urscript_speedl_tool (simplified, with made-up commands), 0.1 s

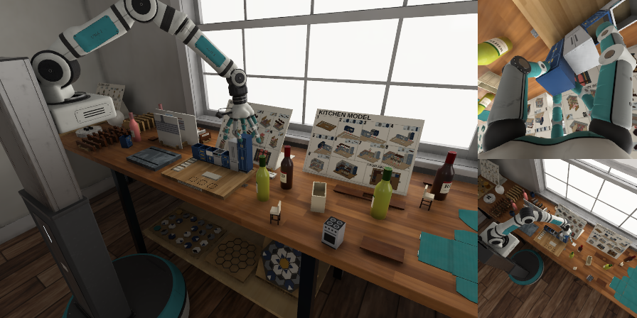R 3 421 1062, 9 99 -7, 58 1 81, 49, tips 0 -33 147, 89 -29 145, 18 26 146, -19 26 146, -90 -29 145. Base. Camera 614, -3 45 89, 100 6 0

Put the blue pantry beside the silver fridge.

speedl(in_tool([0.004, 0.002, 0.026, 0.00, 0.00, 0.00]), a=5)
rq_move(201)
set_thumb([0.000, 0.000, 0.000])
set_index([0.000, 0.000, 0.000])
set_middle([0.000, 0.000, 0.000])
set_ring([0.000, 0.000, 0.000])
set_little([0.000, 0.000, 0.000])
set_base([0.000, 0.000, 0.00])
